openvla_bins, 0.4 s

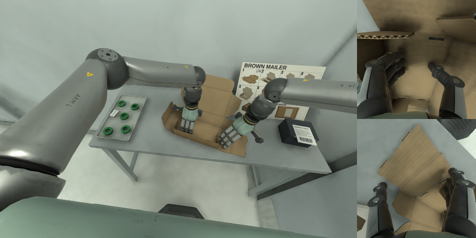R 275 88 678, -12 58 81, -87 33 -36, 126, tips 0 -76 145, 23 74 147, 0 74 146, -23 72 148. L 62 34 742, 2 64 77, 37 -72 59, 49, tips 0 34 145, 23 -33 146, 0 -33 147, -23 -33 147. Base. Camera 619, 0 -63 -78

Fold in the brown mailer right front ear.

125 128 128 128 130 131 255 128 128 128 128 128 128 128 128 128 128 129 128 128 128 128 128 128 128 113 128 128 128 128 128 128 128 128 128 128 128 128 128 128 128
